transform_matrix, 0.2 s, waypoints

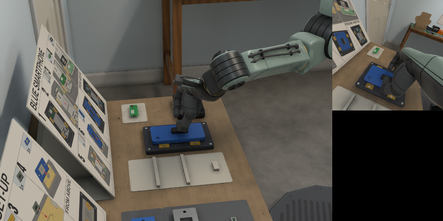R 527 284 53, 32 11 -94, 32 -95 0, 15, tips 22 32 129, 23 80 130, 8 52 90, -13 49 80. Base. Camera 336 1304 756, 18 -82 -54, -98 -20 -2
matrix: 0.890 0.324 0.321 0.527 0.305 -0.946 0.110 0.284 0.340 0.000 -0.941 0.053; gripper: 0.015; thumb: 0.022 0.032 0.129; index: 0.023 0.080 0.130; middle: 0.008 0.052 0.090; ring: -0.013 0.049 0.080
base: 0.000 0.000 0.000

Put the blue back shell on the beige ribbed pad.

matrix: 0.889 0.326 0.321 0.527 0.306 -0.945 0.113 0.284 0.341 -0.002 -0.940 0.034; thumb: 0.022 0.031 0.129; index: 0.023 0.081 0.130; middle: 0.008 0.053 0.090
